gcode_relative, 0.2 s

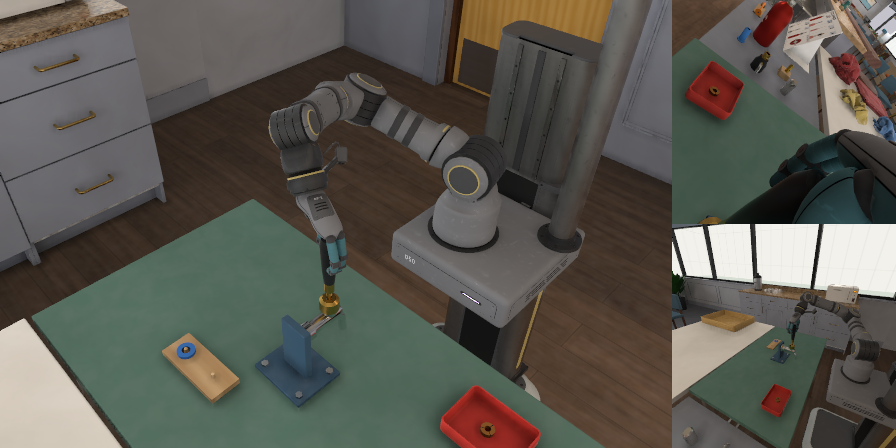R 444 -10 225, 0 0 -100, 35 94 0, 36, tips 13 15 105, 20 64 106, 5 63 105. Base. Camera 943 516 899, -54 -55 -64, -72 70 0

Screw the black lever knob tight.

G91 G1 X0.0 Y-0.5 Z0.2 A0.1 B0.1 C23.3 S27.4
M100 (thumb) 0.0 4.9 0.0
M100 (index) 0.2 -6.5 0.0
M100 (middle) 0.0 -4.9 0.0
